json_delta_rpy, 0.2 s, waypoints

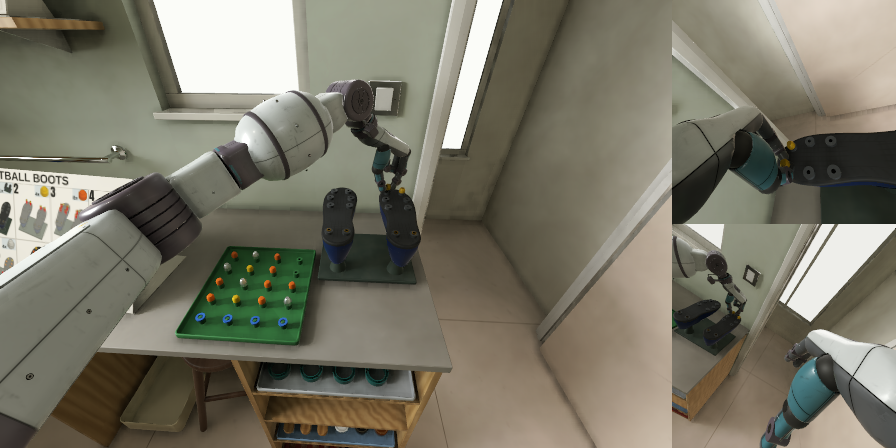R 469 -433 469, 0 0 -100, 100 0 0, 119, tips 21 -14 152, 30 130 154, 6 130 155. L 899 -104 177, 1 -1 -100, -48 88 -1, 2, tips 21 -42 153, 24 -74 154, 9 -56 79. Base. Head 3 36. Camera 243 5 514, 81 4 -59, 5 -100 0

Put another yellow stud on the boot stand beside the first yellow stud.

{"right": {"position": {"x": 0.0, "y": 0.1, "z": 0.0}, "thumb": {"thumb_x": 0.0, "thumb_y": 0.1, "thumb_z": 0.0}, "index": {"index_x": 0.0, "index_y": -0.1, "index_z": 0.0}}, "left": {"position": {"x": -0.5, "y": 0.0, "z": -4.5}, "grip": 0.00, "thumb": {"thumb_x": 1.4, "thumb_y": -5.7, "thumb_z": -1.4}, "index": {"index_x": 0.9, "index_y": 6.5, "index_z": -1.9}, "middle": {"middle_x": 0.0, "middle_y": 0.4, "middle_z": 0.4}}}
